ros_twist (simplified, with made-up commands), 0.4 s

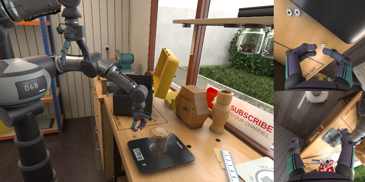R 325 23 357, 0 0 -100, 0 100 0, 83, tips 0 -50 96, 8 49 97, -8 49 97. L 455 208 35, 0 0 -100, -24 -97 0, 10, tips 0 11 84, 8 -10 85, -8 -10 85. Camera 722 -346 462, -42 83 -37, 89 46 3

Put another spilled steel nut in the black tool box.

right_twist: {linear: {x: 0.000, y: 0.000, z: 0.000}, angular: {x: 0.00, y: 0.00, z: 0.00}}
right_gripper: {position: 0.083}
right_thumb: {thumb_x: 0.000, thumb_y: 0.000, thumb_z: 0.000}
right_index: {index_x: 0.000, index_y: 0.000, index_z: 0.000}
right_middle: {middle_x: 0.000, middle_y: 0.000, middle_z: 0.000}
left_twist: {linear: {x: -0.004, y: -0.004, z: -0.004}, angular: {x: 0.00, y: 0.00, z: -0.15}}
left_gripper: {position: 0.012}
left_thumb: {thumb_x: 0.000, thumb_y: 0.000, thumb_z: 0.000}
left_index: {index_x: 0.000, index_y: 0.000, index_z: 0.000}
left_middle: {middle_x: 0.000, middle_y: 0.000, middle_z: 0.000}
